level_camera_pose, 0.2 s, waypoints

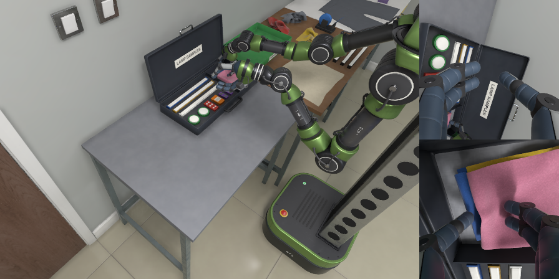R 138 916 1244, -7 100 5, 77 9 -63, 39, tips 0 -29 146, 12 27 147, -12 28 147. L 68 659 833, -78 58 26, -55 -82 18, 24, tips 0 22 145, 12 -20 147, -12 -20 147. Base. Camera 1761, 4 77 63, 100 -5 0
R535729561493600505577509437039t500500500i500500500m500500500 L517665458422558526445418518024t500500500i500500500m500500500 B500500500

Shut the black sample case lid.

R536721560494600504577507437039 L517665458423558526445418519025m500499500
